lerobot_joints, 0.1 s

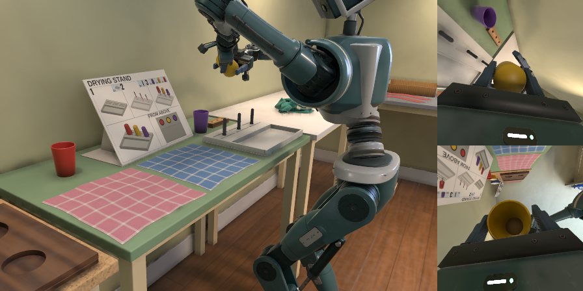R joints 90 49 -88 98 -23 45 99, 478 -35 288, -2 97 -25, -99 -5 -15, 88. L joints 132 34 -119 115 -91 25 132, 484 -9 312, 50 -65 -58, 42 -41 81, 57. Torso joints 353. Base. Camera -258 1165 436, 51 -80 -31, -84 -54 3
{"right_j1.pos": 90.0, "right_j2.pos": 48.8, "right_j3.pos": -88.0, "right_j4.pos": 97.8, "right_j5.pos": -22.7, "right_j6.pos": 44.6, "right_j7.pos": 99.5, "right_grip.pos": 80, "left_j1.pos": 131.9, "left_j2.pos": 34.4, "left_j3.pos": -118.6, "left_j4.pos": 115.0, "left_j5.pos": -90.6, "left_j6.pos": 24.9, "left_j7.pos": 132.4, "left_grip.pos": 51, "t1.pos": 353.5, "forward.pos": 0.0, "left.pos": 0.0, "turn_left.pos": 0.0}

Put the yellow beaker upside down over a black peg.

{"right_j1.pos": 89.7, "right_j2.pos": 50.3, "right_j3.pos": -87.7, "right_j4.pos": 97.6, "right_j5.pos": -22.3, "right_j6.pos": 46.2, "right_j7.pos": 98.8, "right_grip.pos": 80, "left_j1.pos": 132.1, "left_j2.pos": 36.1, "left_j3.pos": -117.8, "left_j4.pos": 115.2, "left_j5.pos": -86.7, "left_j6.pos": 26.3, "left_j7.pos": 127.3, "left_grip.pos": 42, "t1.pos": 353.5, "forward.pos": -0.1, "left.pos": -0.1, "turn_left.pos": 0.0}
